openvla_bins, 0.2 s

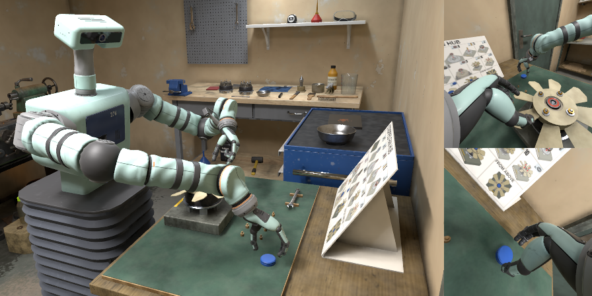R 114 249 904, 4 95 32, 93 9 -37, 50, tips 13 8 104, 20 71 105, 5 71 105. L -2 39 1151, -43 89 -18, -70 -20 68, 31, tips 13 -9 105, 13 -69 105, 5 -36 63. Base. Camera 583, -4 -95 -32

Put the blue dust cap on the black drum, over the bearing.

129 139 133 128 128 128 158 128 128 128 128 128 128 128 128 128 128 128 128 128 128 128 99 128 128 128 128 128 128 128 128 128 128 128 128
